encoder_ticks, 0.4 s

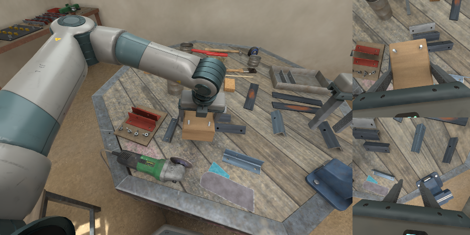R joints 96 64 -81 114 -82 102 51, 523 -376 229, 0 0 -100, 0 -100 0, 58. L joints 98 18 -97 119 -105 88 108, 546 12 151, 34 3 -94, 9 -100 0, 110. Torso joints 612. Base. Head 11 47. Camera 134 14 598, 66 14 -73, 20 -98 0
3138,2776,1128,3346,1115,3206,2630,58,3160,2250,940,3407,849,3049,3272,110,612,0,0,2048,2178,2583

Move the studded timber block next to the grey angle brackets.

3139,2776,1129,3347,1116,3207,2630,58,3085,2242,878,3402,746,3019,3305,100,611,0,0,2048,2176,2583
